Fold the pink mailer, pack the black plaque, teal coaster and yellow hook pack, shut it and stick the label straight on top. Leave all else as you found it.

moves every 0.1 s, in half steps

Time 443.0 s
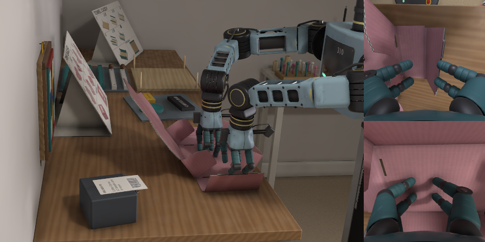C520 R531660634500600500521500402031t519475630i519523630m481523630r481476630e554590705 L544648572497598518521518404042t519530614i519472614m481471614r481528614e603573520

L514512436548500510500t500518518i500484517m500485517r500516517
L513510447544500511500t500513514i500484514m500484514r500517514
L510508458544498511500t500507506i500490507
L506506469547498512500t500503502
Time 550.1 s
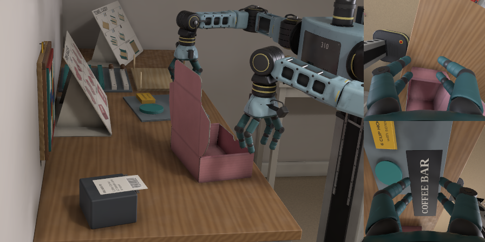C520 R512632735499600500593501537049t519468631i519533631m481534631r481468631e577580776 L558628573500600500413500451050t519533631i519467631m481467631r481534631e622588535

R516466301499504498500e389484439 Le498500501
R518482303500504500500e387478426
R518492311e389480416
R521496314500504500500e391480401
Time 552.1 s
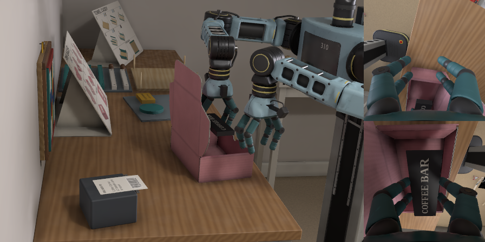C520 R533632623500600500595500532049t519468631i519533631m481534631r481468631e536575699 L558628573500600500413500451050t519533631i519467631m481467631r481534631e623589535

hold
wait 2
R499500504
hold
R499500504
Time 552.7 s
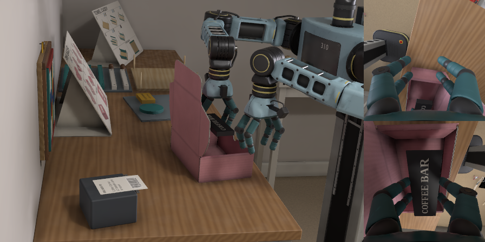C520 R533632623500600500595500532049t519468631i519533631m481534631r481468631e536575699 L558629573500600500413500451050t519533631i519467631m481467631r481534631e623589535

hold
R501498504
R501498504
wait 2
R497524497
R491550490
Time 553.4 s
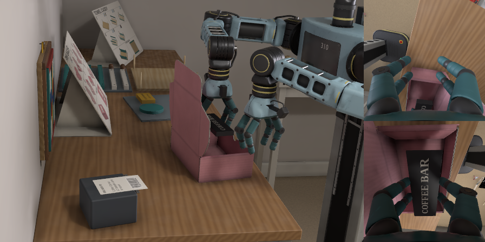C520 R533633623500600500595500532049t519468631i519533631m481534631r481468631e536575699 L558629573500600500413500451050t519533631i519467631m481467631r481534631e623589535

R488576487
R488588487
R493590489
R498590494
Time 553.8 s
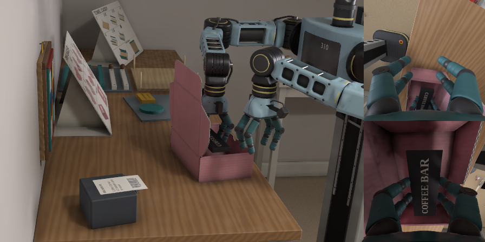C520 R531646620500600501595500532049t519468631i519533631m481534631r481468631e536582696 L558629573500600500413500451050t519533631i519467631m481467631r481534631e623589535

R502580499
R502568501
R501548502
R501530504t500509499i500484497m500484497r500516497
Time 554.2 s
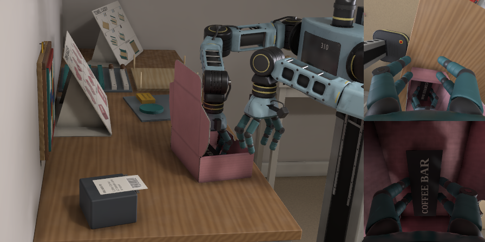C520 R531657620500600501595500532049t519468631i519533631m481534631r481468631e537587694 L558629573500600500413500451050t519533631i519467631m481467631r481534631e623589535

R502514501t500503499i500495499m500495499r500505499
R503506503t500499500i500501500m500501500r500499500
Rt500497500i500503500m500503500r500497500
Rt500495500i500505500m500505500r500495500
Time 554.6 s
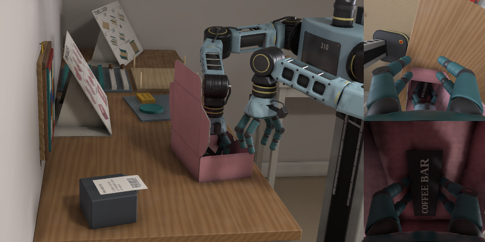C520 R531659620500600500595500532053t519466631i519535631m481536631r481466631e537588694 L558629573500600500413500451050t519533631i519467631m481467631r481534631e623589535

Rt500491500i500508500m500508500r500491500
R501498502t500493500i500506500m500506500
Ri500503500m500503500r500495500
Rt500499500
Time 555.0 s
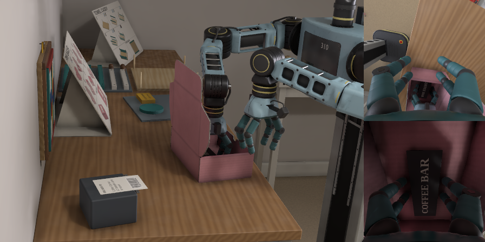C520 R531659620500600500595500532067t519458631i519542631m481542631r481458631e537588694 L558629573500600500413500451050t519533631i519467631m481467631r481534631e623589535

hold
hold
R502470501
R501440504
R500412508
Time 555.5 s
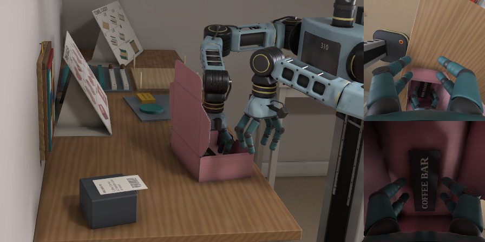C520 R531654620500600500595500532067t519458631i519542631m481542631r481458631e537587695 L558629573500600500413500451050t519533631i519467631m481467631r481534631e623589535

R500400516
R501400527
R498408540t500494501i500506500m500506500r500494500
R493426560t500482501i500518500m500518500r500482500
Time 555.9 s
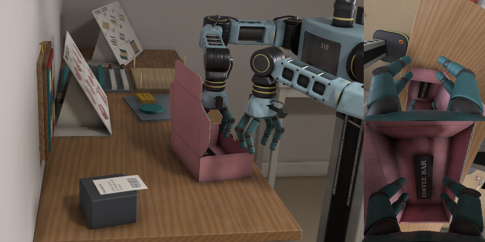C520 R530639624499600500595501532072t519455631i519544631m481544631r481456631e535579699 L558629573500600500413500451050t519533631i519467631m481467631r481534631e623589535

R487444584t500483500
R477458618
R471468646
R461474672
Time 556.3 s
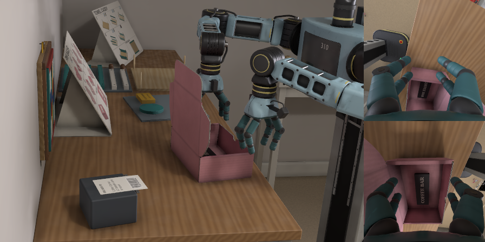C520 R527633641499600499595501532102t519441631i519559631m481559631r481441632e534576715 L558629573500600500413500451050t519533631i519467631m481467631r481534631e623589535

R456478685
R453482688e546498659
R452488685e560496650
R445494676
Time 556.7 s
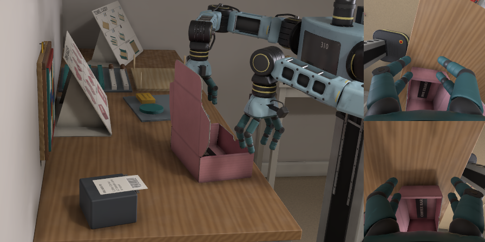C520 R519630670499600499595501532102t519441631i519559631m481559631r481441631e540575741 L558628573500600500413500451050t519533631i519467631m481467631r481534631e623588535

R436498666
R424500657
R411502650
R402506644
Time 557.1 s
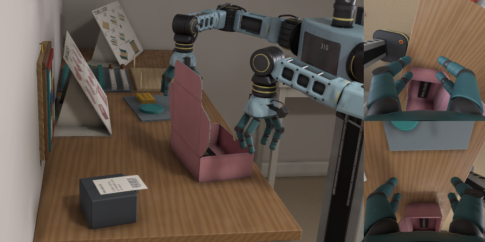C520 R507630694500600499595500532102t519441631i519559631m481559631r481441631e550577756 L558628573500600500413500451050t519533631i519467631m481467631r481534631e623589535

R400506636
R408508622
R419510608e501500502
R433524592
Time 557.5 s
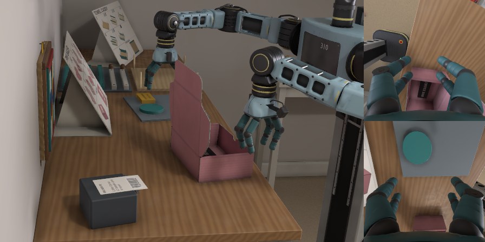C520 R492631712501600499595500532102t519440631i519559631m481559631r481441631e553578759 L558628573500600500413500451050t519533631i519467631m481467631r481534631e623589535

R444540579
R456564568
R462580558
R470586549
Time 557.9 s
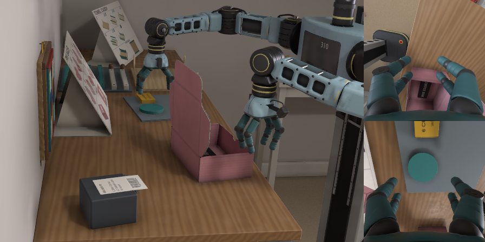C520 R484640723501600500595499532102t519440631i519559631m481559631r481441631e552580759 L558628573500600500413500451050t519533631i519467631m481467631r481534631e623588535

R475578540
R484554527
hold
R500512506
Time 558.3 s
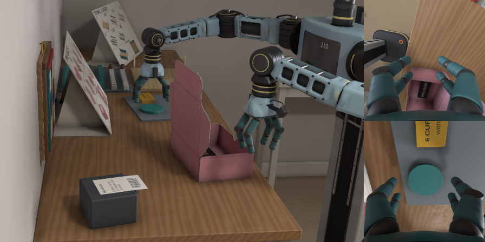C520 R482649727500600500595500532102t519440631i519559631m481559631r481441631e551583758 L558628573500600500413500451050t519533631i519467631m481467631r481534631e623588535

hold
hold
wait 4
R503498497
hold
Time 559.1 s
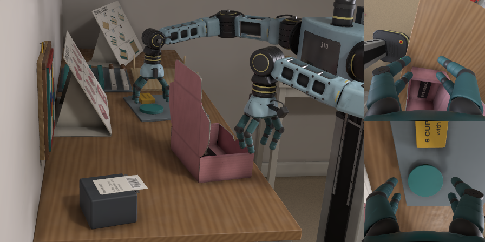C520 R482649727500600500595500532102t519440631i519559631m481559631r481441631e551583758 L558628573500600500413500451050t519533631i519467631m481467631r481534631e623588535

hold
hold
hold
R506510498
R508522500
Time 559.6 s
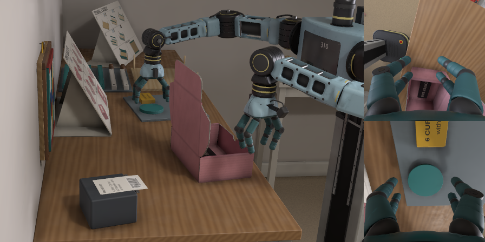C520 R482650727500600500595500532102t519440631i519559631m481559631r481441631e551583758 L558628573500600500413500451050t519533631i519467631m481467631r481534631e623588535

R508534500
R506538500
R504536499
R502530499
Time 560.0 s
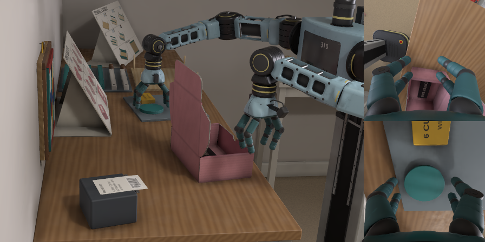C520 R483655727500600500595500532102t519440631i519559631m481559631r481441631e551584758 L558628573500600500413500451050t519533631i519467631m481467631r481534631e623588535

R502520499
hold
hold
Rt500506500i500494500m500495500r500505500
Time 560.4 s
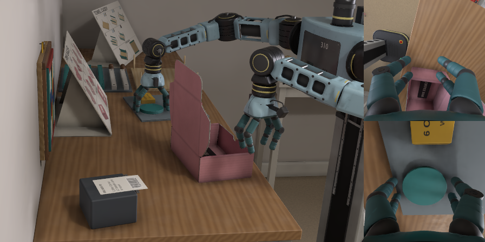C520 R482658727500600500595500532102t519440631i519559631m481559631r481441631e551585757 L558628573500600500413500451050t519533631i519467631m481467631r481534631e623588535

Rt500512500i500488500m500489500r500511500
Rt500512500i500488500m500489500
Rt500512500i500489500m500489500r500510500
Rt500512500i500488500m500489500r500510500
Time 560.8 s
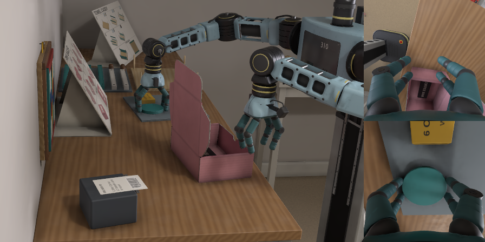C520 R483658727500600500595500532079t519453631i519548631m481549631r481451632e551585757 L558628573500600500413500451050t519533631i519467631m481467631r481534631e623588535

Rt500501500i500501500m500489500r500511500
Rt500501500i500499500m500500499r500499500
Rt500506500i500490500m500492500r500506500
Rt500513500i500480500m500484500r500514500
Rt500516499i500476499m500478499r500521499
hold
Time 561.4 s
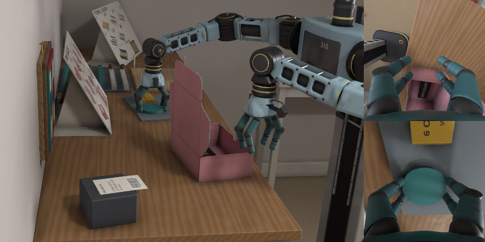C520 R483658727500600500595500532075t519455631i519547631m481546631r481455631e551585757 L558628573500600500413500451050t519533631i519467631m481467631r481534631e623588535

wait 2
R502474499m500479499
R504448499
R505422497
R509410494
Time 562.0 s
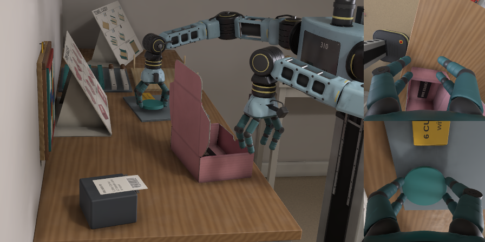C520 R483652727500600500595500532075t519455631i519547631m481546631r481455631e552584758 L558628573500600500413500451050t519533631i519467631m481467631r481534631e623588535

R511408487
R517408479e503472503 Le498502501
R534414456e503474503
R554420430e502472501
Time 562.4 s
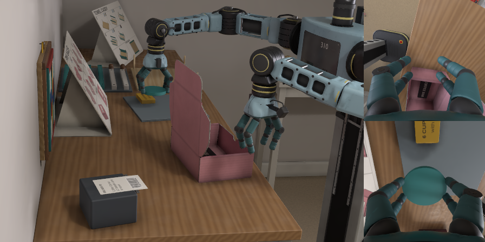C520 R485638724499600500595501532075t519455631i519547631m481546631r481455631e553580760 L558628573500600500413500451050t519533631i519467631m481467631r481534631e623588535

R577434399e497480497
R591448376
R600466368
R598482371
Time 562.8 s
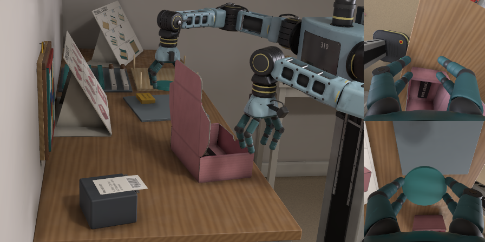C520 R497629707499600501595501532075t519455631i519547631m481546631r481455631e553577760 L558628573500600500413500451050t519533631i519467631m481467631r481534631e623588535

R595494375
R592500378
R587500374
R579500367e449490426
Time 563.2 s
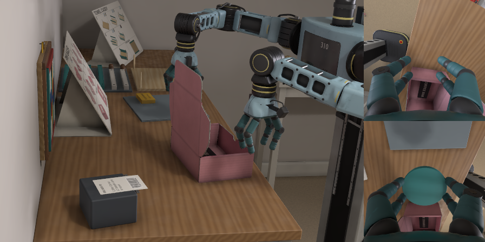C520 R511628687499600501595501532075t519455631i519547631m481546631r481455631e548576754 L558628573500600500413500451050t519533631i519467631m481467631r481534631e622588535

R571502353e441488402
R565506338e439484380
R563510322e440490352
R560512312
